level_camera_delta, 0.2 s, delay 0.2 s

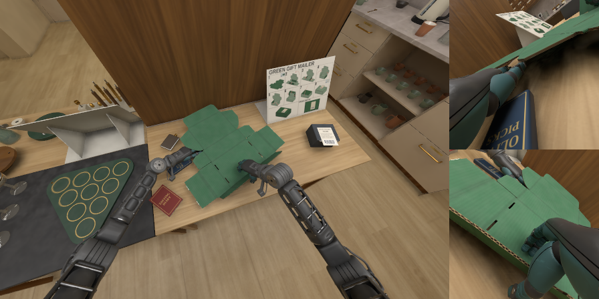R 105 696 256, -3 100 2, -68 -3 74, 60, tips 15 9 124, 21 84 125, 4 84 125, -13 84 122. L -179 761 387, 28 91 30, -63 41 -66, 29, tips 55 -104 74, 27 -143 97, 4 -153 102, -18 -145 97. Base. Head 0 60. Camera 1504, 0 87 50, 100 0 0

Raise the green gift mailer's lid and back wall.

R496513504497501497499t500501500i500500500m500500500r500500500 L500500500500500500501t500500500i499499500m500499500r500500500 B500500500 E500500
